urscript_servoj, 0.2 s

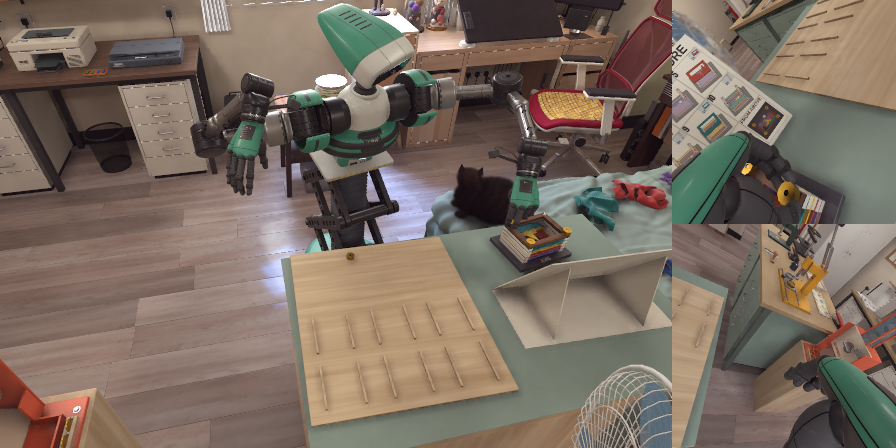R joints 129 102 -69 128 -100 114 -126, 327 -449 309, 0 0 -100, 76 -65 0, 96, tips 15 -12 123, 21 106 124, 4 106 125, -13 107 122, -28 104 102. L joints 122 64 -114 99 103 -47 -10, 571 242 101, 1 2 -100, -76 65 1, 17, tips 16 -31 124, 23 -62 125, 6 -63 125, -10 -42 56, -22 -41 52. Torso joints 192. Base. Camera 1212 -638 925, -68 32 -66, 42 91 0
servoj([2.2501, 1.7811, -1.1997, 2.2288, -1.7407, 1.9973, -2.1960]) # right
rq_move(0) # right
set_thumb([0.015, -0.012, 0.123]) # right
set_index([0.021, 0.106, 0.124]) # right
set_middle([0.004, 0.106, 0.125]) # right
set_ring([-0.013, 0.107, 0.122]) # right
set_little([-0.028, 0.104, 0.102]) # right
servoj([2.1276, 1.1166, -1.9888, 1.7343, 1.8031, -0.8269, -0.1774]) # left
rq_move(211) # left
set_thumb([0.016, -0.031, 0.124]) # left
set_index([0.023, -0.062, 0.125]) # left
set_middle([0.006, -0.063, 0.125]) # left
set_ring([-0.010, -0.042, 0.056]) # left
set_little([-0.022, -0.041, 0.052]) # left
set_torso([0.192])
set_base([0.000, 0.000, 0.0000])

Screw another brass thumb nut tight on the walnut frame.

servoj([2.2526, 1.7781, -1.1960, 2.2259, -1.7395, 2.0015, -2.1974]) # right
servoj([1.9664, 1.0485, -1.8089, 1.5166, 2.1270, -1.0328, -0.8212]) # left
rq_move(251) # left
set_thumb([0.015, -0.041, 0.121]) # left
set_index([0.023, -0.057, 0.124]) # left
set_middle([0.006, -0.058, 0.124]) # left
set_ring([-0.010, -0.042, 0.057]) # left
set_little([-0.021, -0.041, 0.051]) # left
set_torso([0.191])
set_base([0.000, 0.000, 0.0001])
